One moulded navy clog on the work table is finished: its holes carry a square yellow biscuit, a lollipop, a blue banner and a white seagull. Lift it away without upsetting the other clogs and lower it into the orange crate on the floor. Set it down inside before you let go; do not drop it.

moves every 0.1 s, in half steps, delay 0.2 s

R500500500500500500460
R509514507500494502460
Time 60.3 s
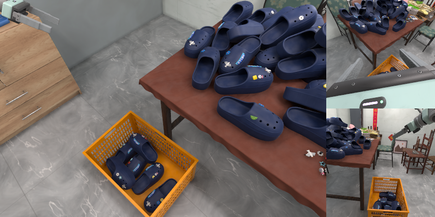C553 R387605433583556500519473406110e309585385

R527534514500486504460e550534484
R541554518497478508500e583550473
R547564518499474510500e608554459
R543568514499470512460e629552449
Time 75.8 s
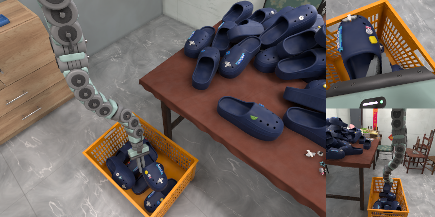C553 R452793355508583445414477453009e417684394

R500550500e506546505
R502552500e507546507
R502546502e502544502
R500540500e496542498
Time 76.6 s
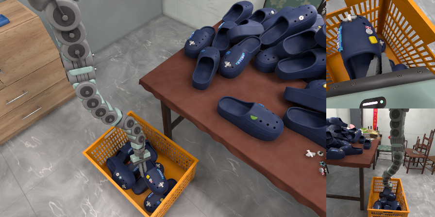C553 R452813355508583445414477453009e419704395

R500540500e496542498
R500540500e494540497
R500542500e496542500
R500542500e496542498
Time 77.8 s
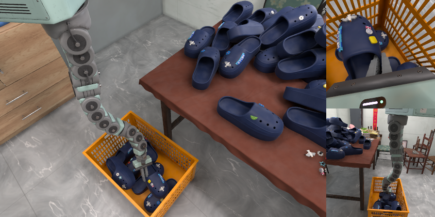C553 R452832355508583445414477453009e417724394

R500502500
R500504500
R502508500
R502510500
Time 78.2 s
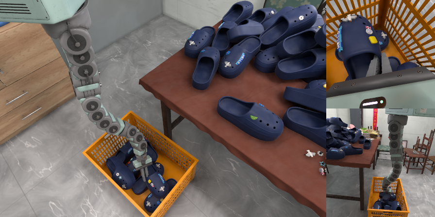C553 R452833355508583445414477453009e417724394

R502510502
R500510502
R498510500
R498510498500500500500
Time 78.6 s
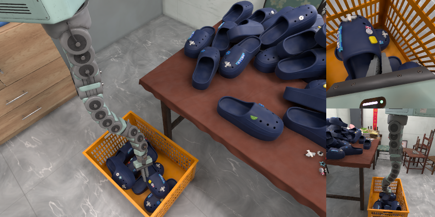C553 R452835356508583445414478453009e419725395

R502510500
R500498500
R500498502
hold
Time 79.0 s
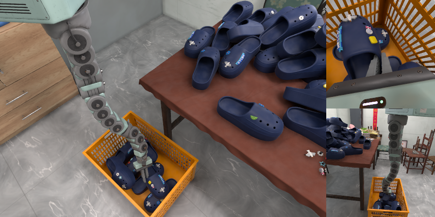C553 R452837355508584446415477453009e421725396

hold
hold
hold
R500500500
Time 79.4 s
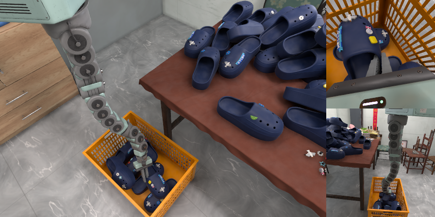C553 R452836355508583445415477453009e421725397

R502502500500500500531
hold
hold
hold
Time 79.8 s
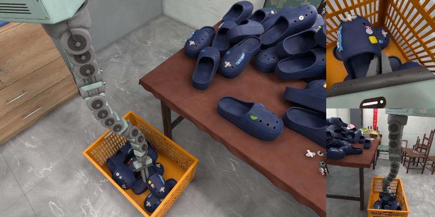C553 R452836355508583445415477453009e422725397

hold
hold
hold
hold
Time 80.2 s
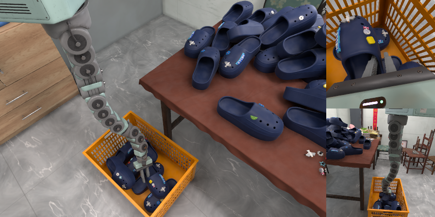C553 R452837355508583445415477453026e422725397

R500496500
R499478506
R499458512
R495444514
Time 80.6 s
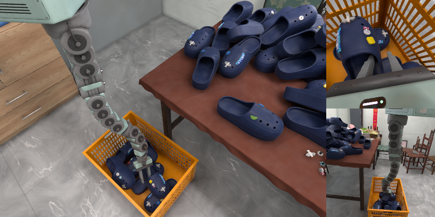C553 R452836355508583445415477453040e421725397

R495438516
R496426522
R496414524500498500540
R495404516500500500540
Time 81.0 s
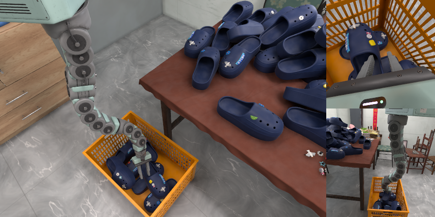C553 R452823359508583445415478453040e411721392

R500398504498500500540
R502404498498500500540
R501416494498500502540
R498434496498500502540
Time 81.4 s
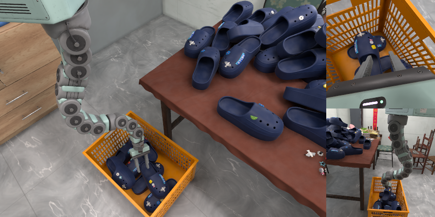C553 R451802362509584446415478453054e402712386

R500452498498500500540
R496472498498502500534
hold
R500498498
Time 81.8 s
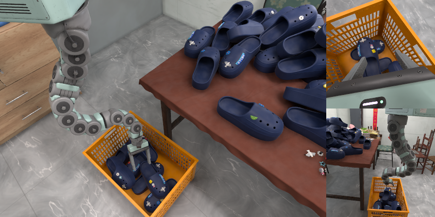C553 R451790362509583446415478452090e400705381

hold
hold
hold
hold
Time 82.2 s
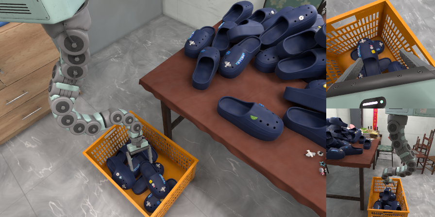C553 R451789362508583445415478453110e400704381

hold
hold
hold
hold
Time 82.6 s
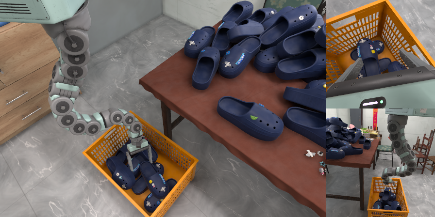C553 R451789361508583445415477453110e400704381

hold
hold
hold
hold
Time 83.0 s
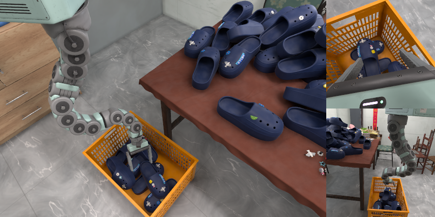C553 R451789361508583445415477453110e400704381

done
